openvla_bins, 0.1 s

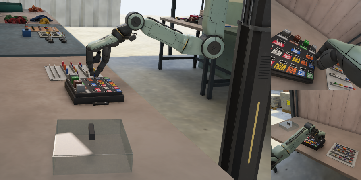R -165 -74 1410, -20 95 26, -97 -15 -21, 0, tips 20 47 149, 22 65 150, 8 53 76, -13 51 68. Base. Camera 1269, 6 -95 -29

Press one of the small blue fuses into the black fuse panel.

128 130 128 128 128 128 0 128 128 128 128 128 128 128 128 128 128 128 128 128 128 128
